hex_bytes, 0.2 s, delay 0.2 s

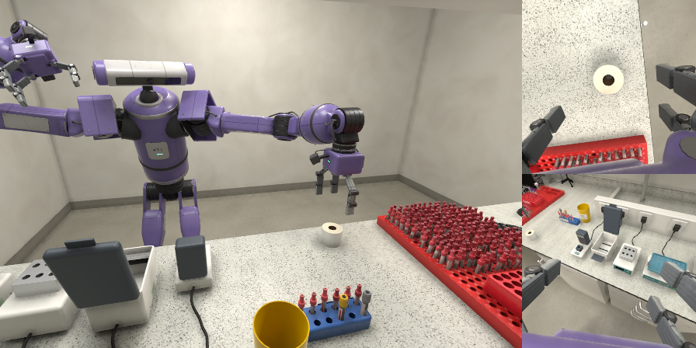R -585 38 738, 52 61 -60, -84 22 -50, 128. L 231 357 693, 0 100 0, -22 0 98, 128. Camera 495, 0 36 93, 100 0 0

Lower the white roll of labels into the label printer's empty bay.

8008008008008008000008277F68D1800800800500
